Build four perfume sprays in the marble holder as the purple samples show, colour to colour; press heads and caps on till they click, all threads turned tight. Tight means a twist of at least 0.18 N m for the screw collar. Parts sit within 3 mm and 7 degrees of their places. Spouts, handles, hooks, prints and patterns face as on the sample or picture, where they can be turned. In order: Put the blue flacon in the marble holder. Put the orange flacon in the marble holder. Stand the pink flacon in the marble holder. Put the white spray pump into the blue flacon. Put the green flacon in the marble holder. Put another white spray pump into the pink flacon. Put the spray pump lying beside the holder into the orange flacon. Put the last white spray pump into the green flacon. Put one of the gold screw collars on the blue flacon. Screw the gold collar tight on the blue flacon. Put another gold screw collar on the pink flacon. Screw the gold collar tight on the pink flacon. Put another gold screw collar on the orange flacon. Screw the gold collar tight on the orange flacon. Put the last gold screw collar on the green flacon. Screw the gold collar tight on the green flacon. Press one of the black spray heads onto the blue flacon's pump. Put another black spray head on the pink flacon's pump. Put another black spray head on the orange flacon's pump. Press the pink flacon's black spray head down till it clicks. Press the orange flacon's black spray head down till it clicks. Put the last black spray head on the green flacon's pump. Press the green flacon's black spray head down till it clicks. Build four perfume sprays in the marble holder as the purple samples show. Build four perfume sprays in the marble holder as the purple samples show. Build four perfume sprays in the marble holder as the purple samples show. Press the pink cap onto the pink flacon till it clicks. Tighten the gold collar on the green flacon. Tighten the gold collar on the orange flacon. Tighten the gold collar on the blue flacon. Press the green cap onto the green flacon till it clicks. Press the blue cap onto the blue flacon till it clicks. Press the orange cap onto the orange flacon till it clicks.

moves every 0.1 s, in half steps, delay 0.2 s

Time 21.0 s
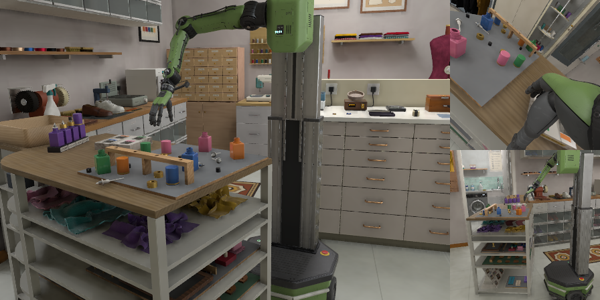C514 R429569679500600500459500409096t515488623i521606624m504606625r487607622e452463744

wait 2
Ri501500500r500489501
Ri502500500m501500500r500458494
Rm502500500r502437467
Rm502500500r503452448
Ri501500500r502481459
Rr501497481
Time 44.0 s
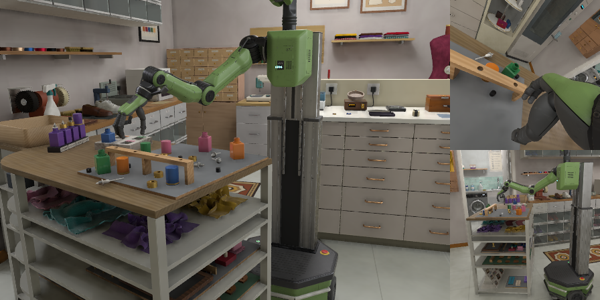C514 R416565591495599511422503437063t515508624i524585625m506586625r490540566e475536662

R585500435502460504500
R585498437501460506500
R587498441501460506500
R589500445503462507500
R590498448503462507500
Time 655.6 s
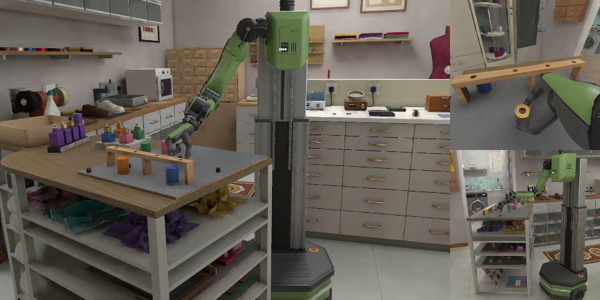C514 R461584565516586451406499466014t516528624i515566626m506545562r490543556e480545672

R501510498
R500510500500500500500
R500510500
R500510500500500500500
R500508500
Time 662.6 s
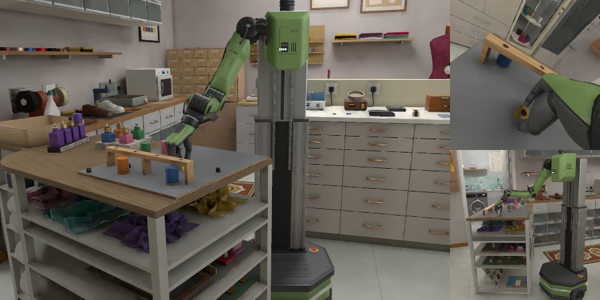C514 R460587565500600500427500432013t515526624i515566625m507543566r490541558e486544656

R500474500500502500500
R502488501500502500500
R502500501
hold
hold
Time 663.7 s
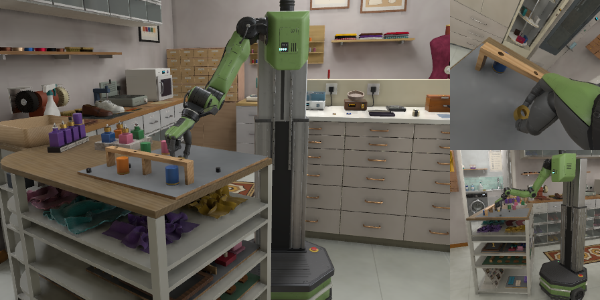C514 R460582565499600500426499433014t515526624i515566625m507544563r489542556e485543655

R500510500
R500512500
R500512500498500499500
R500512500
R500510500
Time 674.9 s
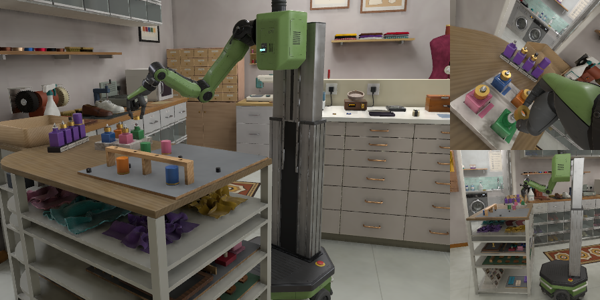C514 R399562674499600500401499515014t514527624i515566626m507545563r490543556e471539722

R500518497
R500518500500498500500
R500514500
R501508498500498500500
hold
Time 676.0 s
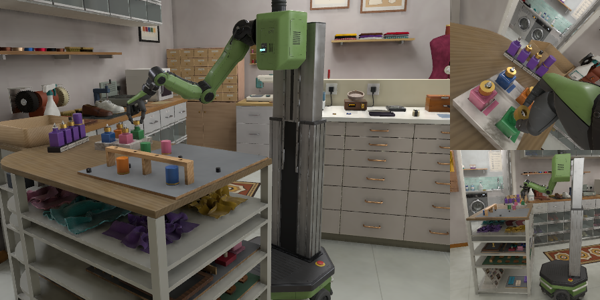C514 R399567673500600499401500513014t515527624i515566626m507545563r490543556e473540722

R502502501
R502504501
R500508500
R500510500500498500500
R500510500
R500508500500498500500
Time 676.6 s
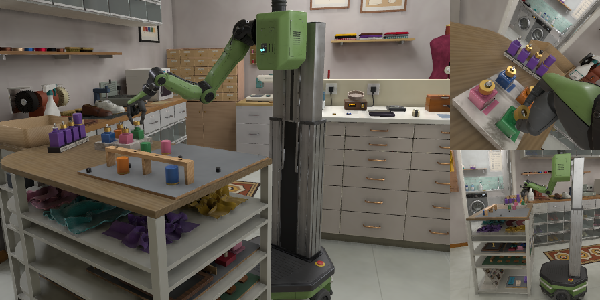C514 R399567673500600499401500513014t515527624i515566626m507545563r490543556e473540722

R500506500
hold
hold
Rt501512497i502488497r500500501
Rt500500499i500500499m500500502
Rt500495500i500505500m500500503r500499502
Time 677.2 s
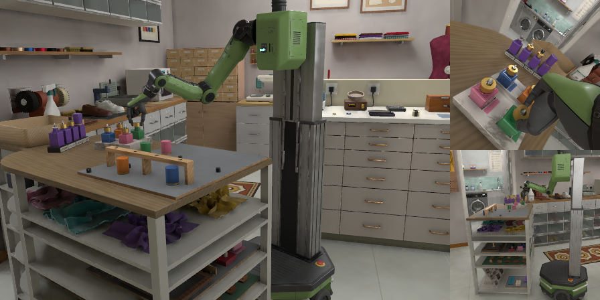C514 R399569673500600499401500512014t515527624i515566626m507545563r490543556e474541722

Rt495496500i504504500r500499502
Rt489500500i510501500m500500502r500499502
Rt485505500i515495500m500500502r500500502
Rt486508500i513493500r500500502
Rt494509500i506492500m500500502
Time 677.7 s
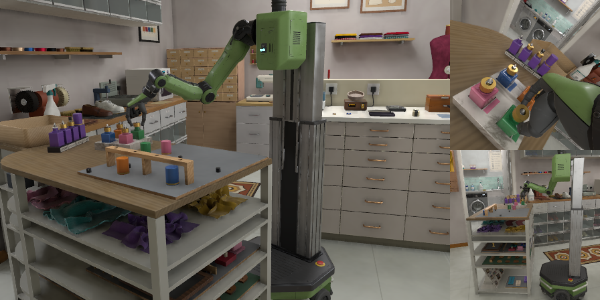C514 R399569673500600499401500512019t507523624i523569625m507545566r490541559e474541723

Rt504511500i498489499r500500501
Rt510513499i492486497r500500501
Rt512508500
R503500500
Rt511507499i494490496m500500501
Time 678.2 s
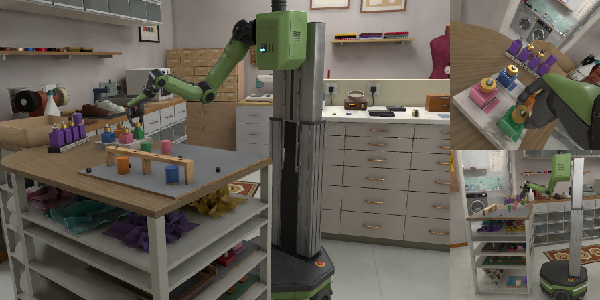C514 R399569673500600499401500512003t501535624i530560626m507545569r490542561e474541722

Rt511508498i493490495
Rt512509497i493489495r500500501
Rt512510496i493489495
Rt512511496i494488495
Rt511512496i494488496
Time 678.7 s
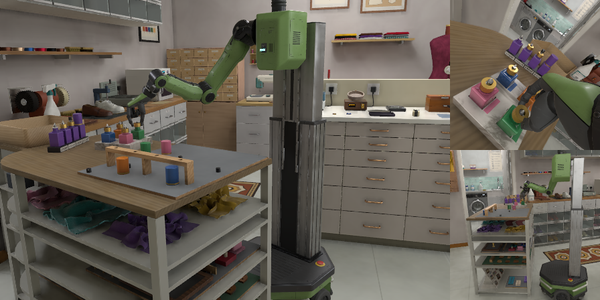C514 R399569673500600499401500511009t506530625i524563626m507545569r490542562e474541723

Rt510513496
Rt504499500i497502500
Rt501496500i499504500
Rt500494500i500506500
R500500500t498496500i502504500
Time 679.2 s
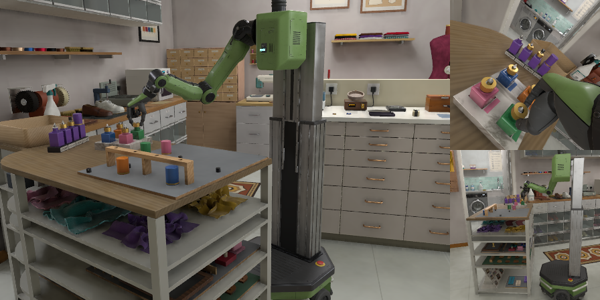C514 R400569673500600499401500511013t515527624i515566626m507545569r490542562e474541723

Rt492499500i508501500
Rt486503500i513496500
Rt485507500i514493500
R500500500t491508500i509492500
Rt500510500i501490499
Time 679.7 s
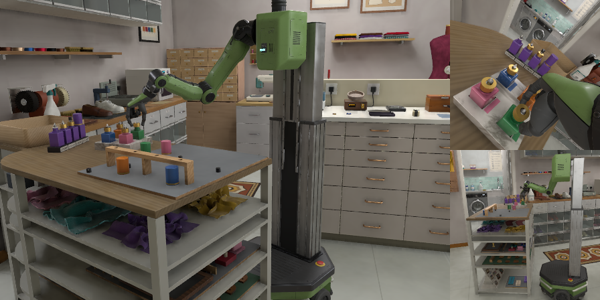C514 R400569673500600499401500512017t504525624i526568626m507545569r490542562e474541723

Rt508513499i494487497
Rt511513499i492486496
Rt511508500i493490497
Rt511507499
Rt512507499i493490496
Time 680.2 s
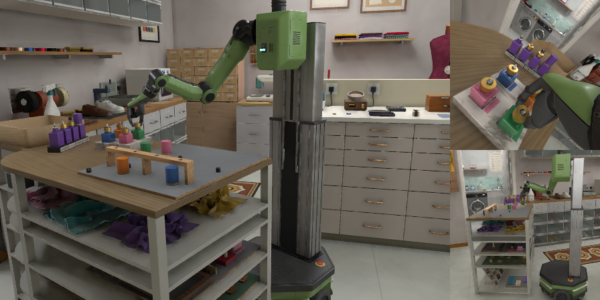C514 R399569673500600499401500512003t501535624i530559626m507545569r490542562e474541723

Rt512508497i493489495
Rt512509497i493489495
Rt512511496i494489495
Rt511512496i494489496
Rt510514496i495488496
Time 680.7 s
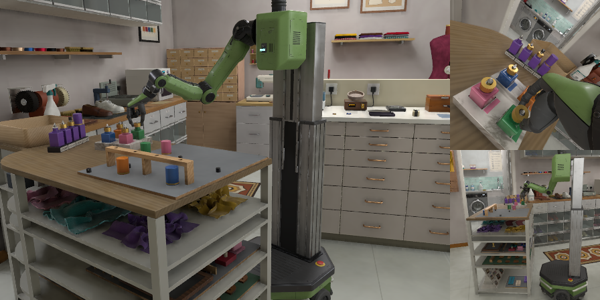C514 R399569673500600499401500511010t508529625i523563626m507545569r490542562e474541723

hold
Rt502498500i498502500
Rt500495499i500506500
Rt499495499
Rt494497500i505503500
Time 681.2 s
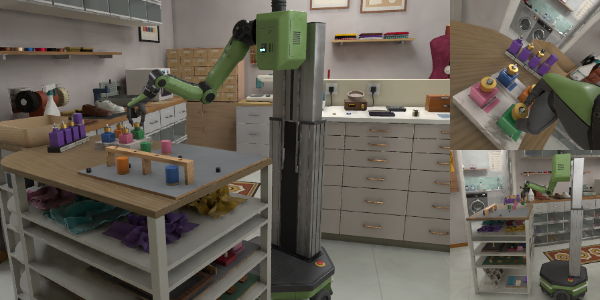C514 R399569673500600499401500511014t516526625i515566626m507545570r490542562e474541723

Rt488501500i511498500
Rt484506500i514494500
Rt487508500i512493500
Rt496509500i504492499
Rt505512500i496488498
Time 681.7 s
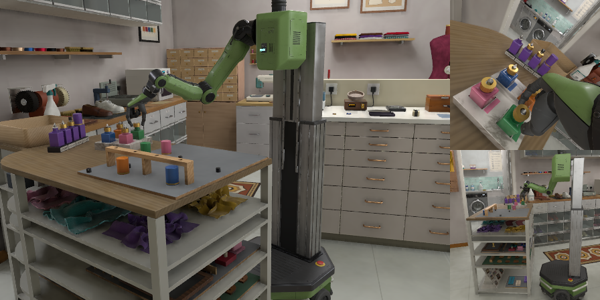C514 R399569673500600499401500512015t500526624i529566626m507545569r490542562e474541723

Rt511514499i492486497
Rt512508500
Ri494490496
Rt512507499i494490496
Rt512509498i493490496
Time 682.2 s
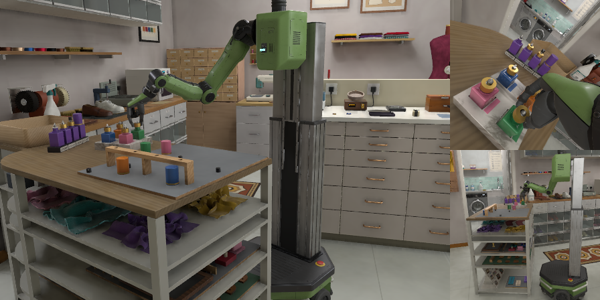C514 R399569673500600499401500512005t502533625i529560626m507545569r490542562e474541723

Rt512510497i493489496
Rt512511496i493489495
Rt512512496i494488495
Rt511513496i495488496
Rt509514496
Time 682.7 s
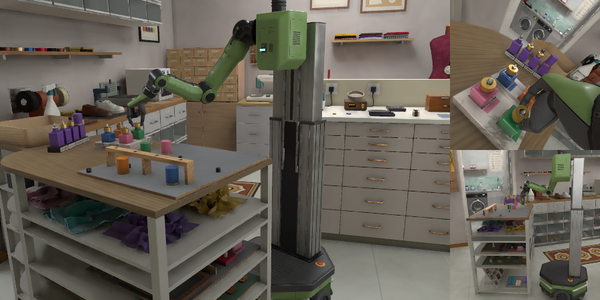C514 R399569673500600499401500511011t509528625i521564626m507545569r490542562e474541723

Rt502499499i497501500
Rt500496500i499504500
R500500500t500495500i500505500
Rt497497500i503504500
Rt491500500i509500500
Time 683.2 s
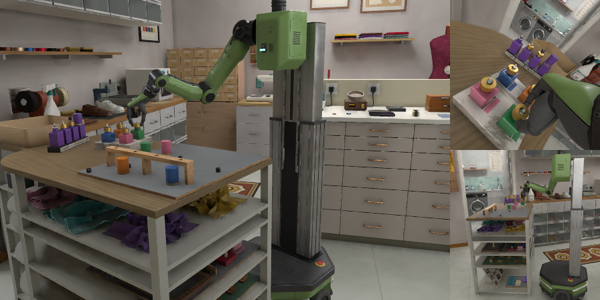C514 R399569673500600499401500511017t515525624i515567626m507545570r490542562e474541723

Rt485504500i514496500
Rt485508500i514492500
Rt492509500i507492500
Rt502511499i499490498
Rt509513499i493487497
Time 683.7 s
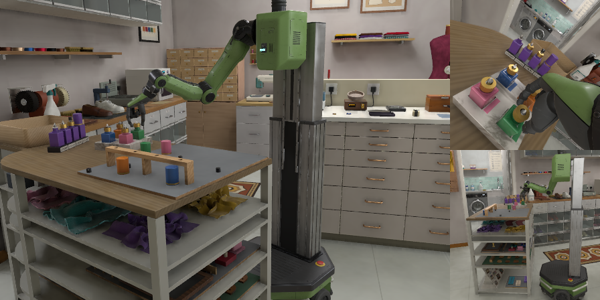C514 R399570673500600499401500512012t498528625i532564626m507545570r490542562e474541723

Rt511512498i492486496
Rt511507500i493490497
Rt512507499
Rt512508498i493490495
Rt512509497i493489495
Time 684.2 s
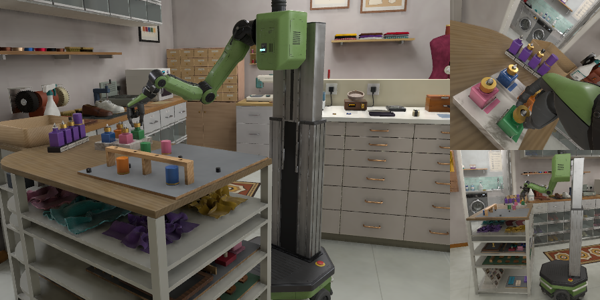C514 R399569673500600499401500512005t501533625i529560626m507545570r490542562e474541723

Rt513510497i493489495
Rt512511497i494489496
Rt511513496i495488496
Rt509514496i496487496
Rt508515496i498487496
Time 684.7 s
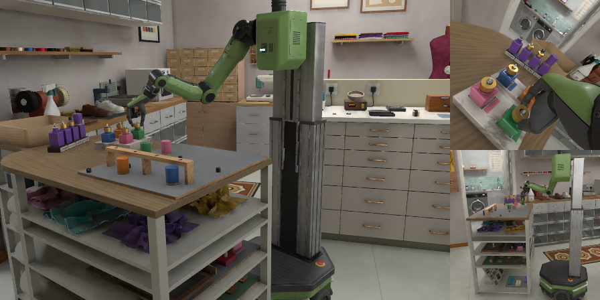C514 R399570673500600499401500511012t510528625i520564626m507545570r490542562e474541723

Rt501498500i498503500
Rt500495499i500506500
R501500498t498495500i502505500
Rt493498500i507502500
Rt487502500i512497500
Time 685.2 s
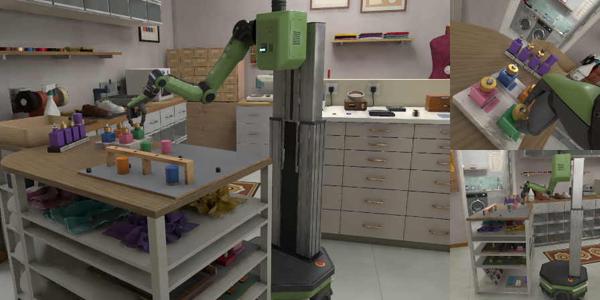C514 R399570673500600499401500511018t515524624i515568626m507545570r490542562e474541723

Rt484507500i514493500
Rt489508500i510492500
Rt498510500i502491499
Rt507513499i495488497
Rt511514498i492486496
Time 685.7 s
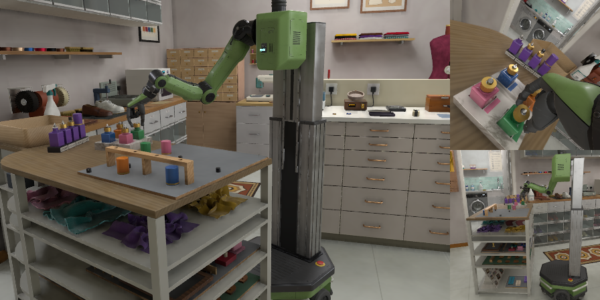C514 R399570673500600499401500511010t498529625i532562626m507545570r490542562e474541723

Rt512508499i493490497
hold
Rt512508499i494490496
Rt512509498i493489496
Rt513510497i493489495
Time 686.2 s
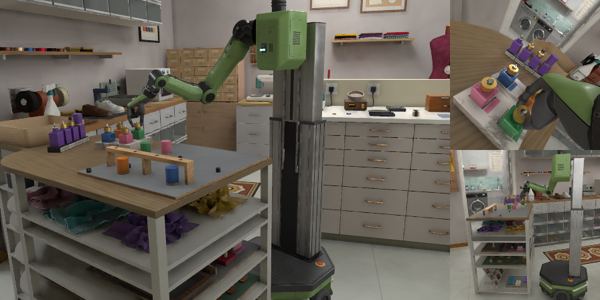C514 R399570673500600499401500511006t502532625i528561626m507545570r490542562e474541723

Rt513511496i493489495
Rt512513496i494488495
Rt510514496i495487496
Rt508515496
Rt502499499i498501500
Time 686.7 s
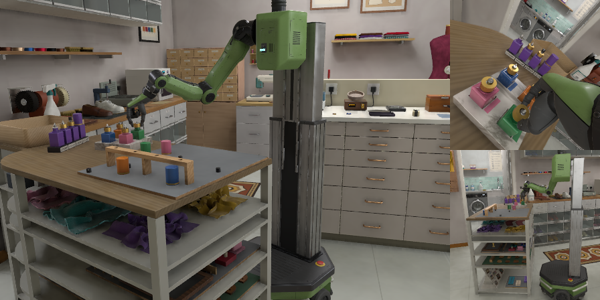C514 R399570673500600499401500511013t512527625i518564626m507545570r490542562e474541723

Rt500496500i500504500
Rt499495500i500505500
R500500500t495497500i504503500
Rt489501500i510499500
Rt484505500i514495500
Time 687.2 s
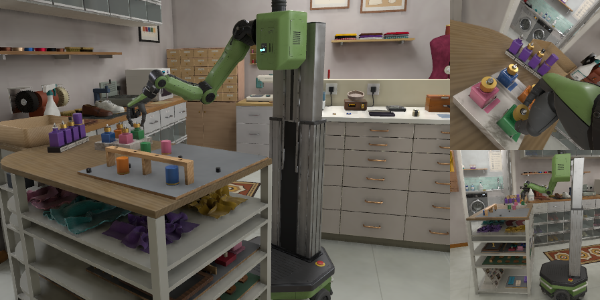C514 R399570673500600499401500511019t515523625i515569626m507545570r490542562e474541723

Rt486508500i513493500
Rt495509499i506492499
Rt504512499i497489498
Rt510513498i492486496
Rt512508500i493489497
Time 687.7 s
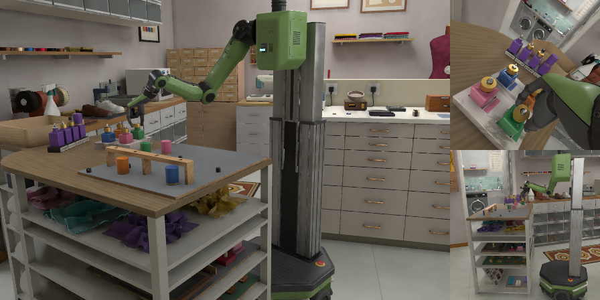C514 R399570673500600499401500511007t498532625i532561625m507545570r490542562e474541723

Rt512507500
Rt512507499i494489496
Rt511508498i493489496
Rt512509497i493489495
Rt512511497i493489495
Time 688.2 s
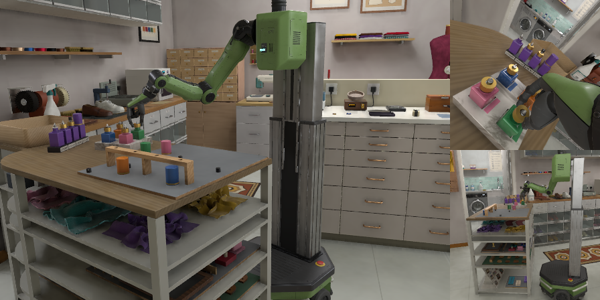C514 R399570673500600499401500511007t503531625i528561626m507545570r490542562e474541723

Rt512512496i494489495
Rt511513496i494488496
Rt510514496
Rt503499500i496501500
Rt501497500i499503500
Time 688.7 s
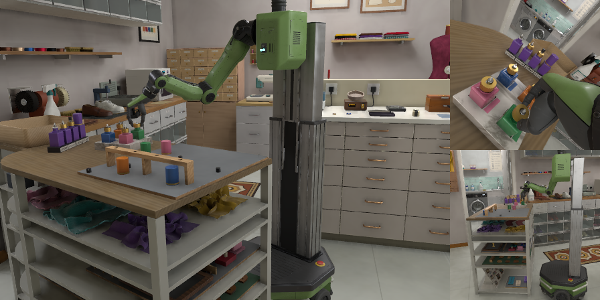C514 R399570673500600499401500511013t513527625i517565626m507545570r490542562e474541723

Rt500495500i500505500
Rt498496500i502504500
Rt492499500i508501500
Rt486504500i513496500
Rt484508500i514493500
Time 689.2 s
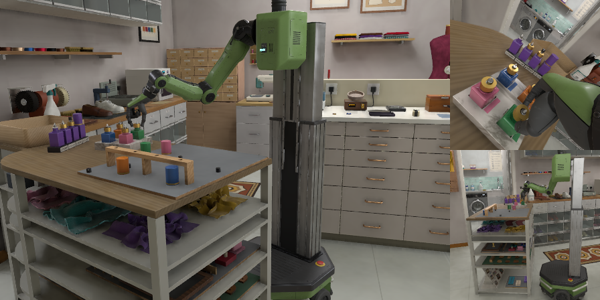C514 R399570673500600499401500511020t514522625i517570626m507545570r490542562e474541723

Rt490509500i508492500
Rt500510499i500491499
Rt509513499i494487497
Rt511513498i492486496
Rt512507499i494489496
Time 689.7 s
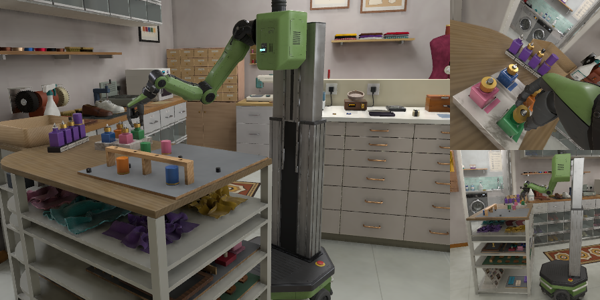C514 R399570673500600499401500511004t499534625i531560626m507545570r490542562e474541723

Ri494490496
Rt512508499i494490496
Rt512509498i493490496
Rt513510497i493489496
Rt512511496i493489495
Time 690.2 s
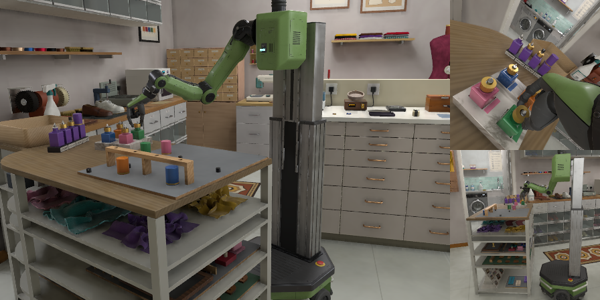C514 R399570673500600499401500511008t504531625i527562626m507545570r490542562e474541723

Rt511513496i494488496
Rt510514496i496487496
Ri498487496
Rt502498500i498502500
Rt499495500i499505500
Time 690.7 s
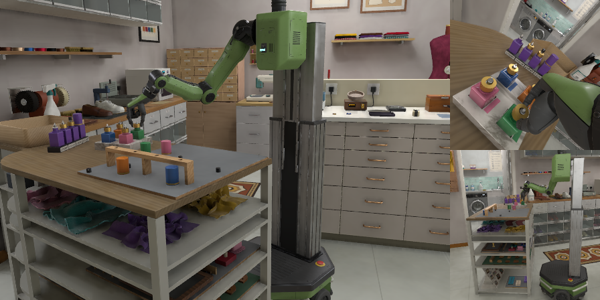C514 R399570673500600499401500511012t515528625i516565626m507545570r490542562e474541723

R501500498t498495500i500505500
Rt494497500i505503500
Rt488501500i511498500
Rt485506500i515494500
Rt487508499i512492499
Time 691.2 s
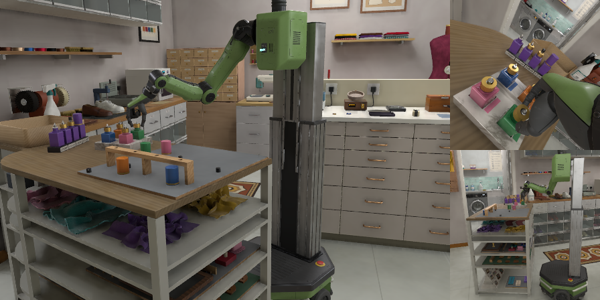C514 R399570673500600499401500511020t511523625i518570626m507545570r490542562e474541723

Rt496510499i504492499
Rt505512499i496489498
Rt510513499i492486497
Rt512508500i493489497
hold
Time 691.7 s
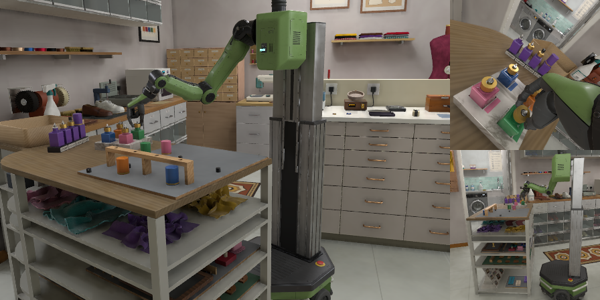C514 R399570673500600499401500511004t500534624i530560625m507545570r490542562e474541723

Rt512507499i494490496
Rt512509498i493490496
Rt513509497i493489495
Rt512511496i493488495
Rt512512496i494488495
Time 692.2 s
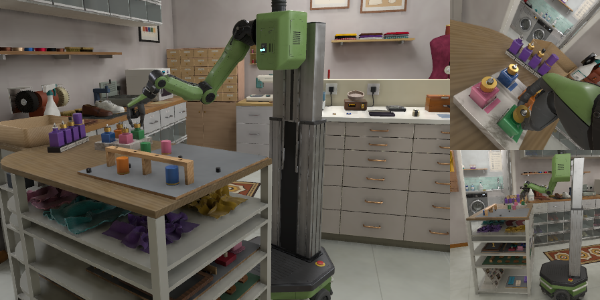C514 R399570673500600499401500511009t504530625i525563626m507545570r490542562e474541722

Rt511514496i495487496
hold
Rt503499500i498501500
Rt500496500i499504500
R500500500t500495500i500505500
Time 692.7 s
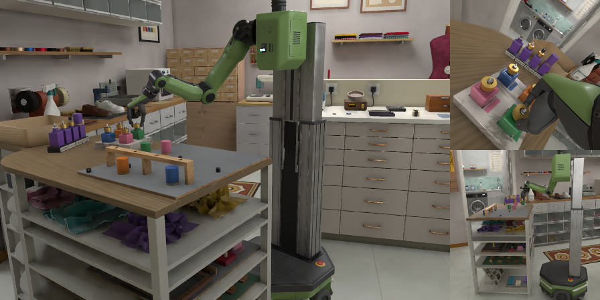C514 R399570673500600499401500511013t515527625i515565626m507545570r490542562e474541723

Rt497497500i503503500
Rt491500500i509500500
Rt485505500i514495500
Rt485508499i514493499
Rt492509499i507492499
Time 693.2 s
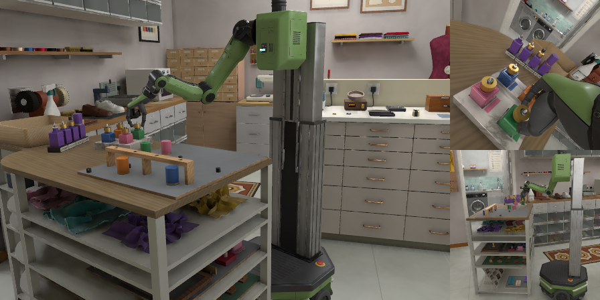C514 R399570673500600499401500511019t509523625i522569626m507545570r490542562e474541723

Rt502510499i499490498
Rt509513499i493487497
Rt510513499i492487497
Rt511508500i493490497
Rt512507499
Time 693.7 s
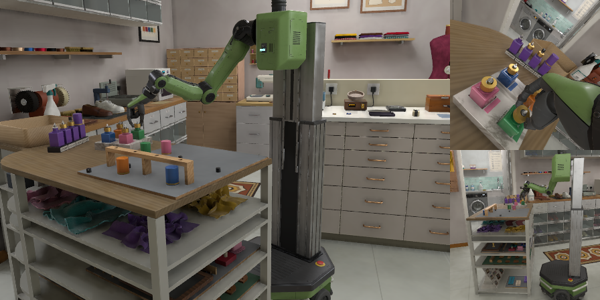C514 R399570673500600499401500511003t500534624i530560625m507545570r490542562e474541723

Rt513507499i494489496
Rt512509497i493489495
Rt513510497i493489495
Rt512512496i493488495
Rt512513496i495488496
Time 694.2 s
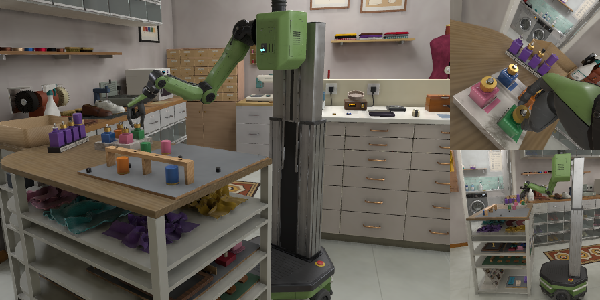C514 R399570673500600499401500511010t505529625i524563626m507545570r490542562e474541723

Rt510514496i496487496
Rt508515496
Rt501498500i498502500
Rt499495500i499505500
R500500500t497495500i501505500
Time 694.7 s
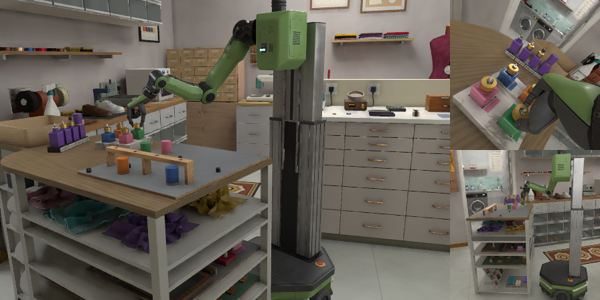C514 R399570673500600499401500511013t516527625i515565626m507545570r490542562e474541723

Rt493498500i507502500
Rt487503500i512498500
Rt485507500i515494500
Rt489509500i510492500
Rt498510499i502491499
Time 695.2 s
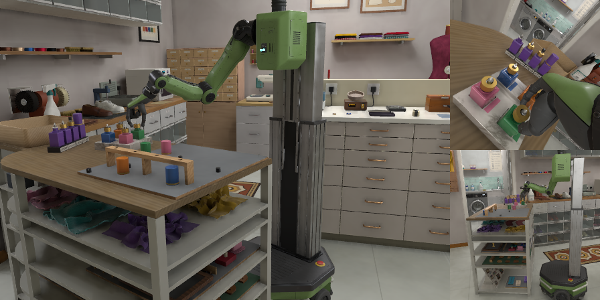C514 R399570673500600499401500511018t505524625i525568626m507545570r490542562e474541723

Rt507512499i495488498
Rt511513498i492486496
Rt512507500i494489497
Rt512507499i494490496
Ri493490496
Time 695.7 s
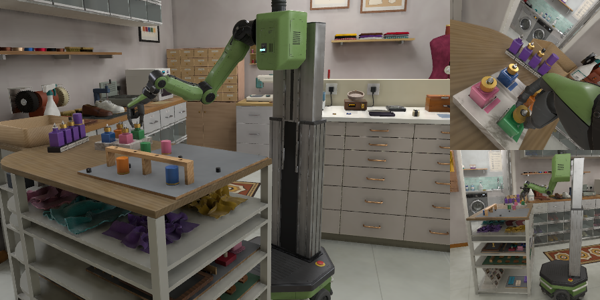C514 R399570673500600499401500511003t500534624i530560626m507545570r490542562e474541723

Rt512509498
Rt512510497i493489495
Rt513511496i493489495
Rt512512496i493488495
Rt511514496i495487496
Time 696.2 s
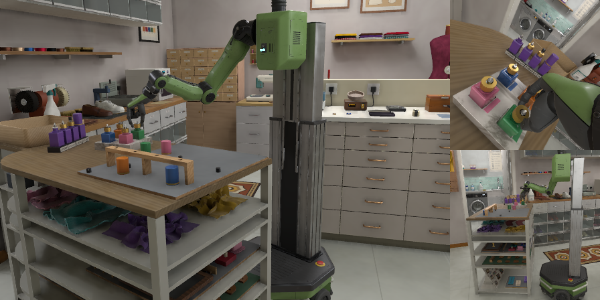C514 R399570673500600499401500511010t507529625i524563626m507545570r490542562e474541723

Ri497487496
Rt502499500i498502500
Rt500496500i499504500
Rt499495500i500505500
R500500500t495497500i504503500
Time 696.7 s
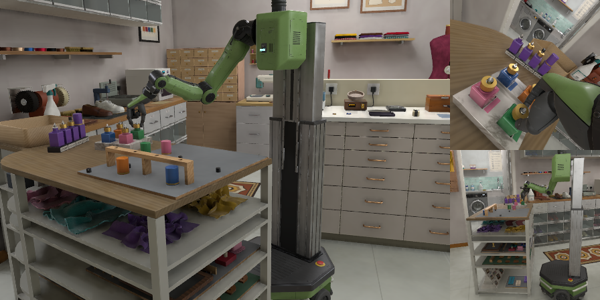C514 R399570673500600499401500511015t516526625i515566626m507545570r490542562e474541723

Rt489501500i510500500
Rt484505500i514495500
Rt486508499i513492500
Rt495509499i506492499
Rt504511499i498489498
